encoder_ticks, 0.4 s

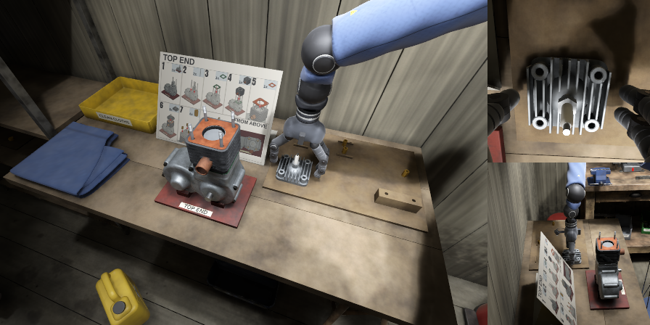R joints 119 19 -127 115 -55 14 -81, 667 -38 49, 0 0 -100, -13 -99 0, 119, tips 0 -72 177, 15 71 178, -15 70 178. Torso joints 611. Base. Camera 134 14 606, 66 15 -74, 21 -98 0
3398,2261,602,3359,1425,2204,1129,119,0,-72,177,15,71,178,-15,70,178,611,0,0,2048

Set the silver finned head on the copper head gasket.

3374,2267,612,3357,1414,2183,1124,120,0,-73,177,15,71,178,-15,69,178,611,0,0,2048
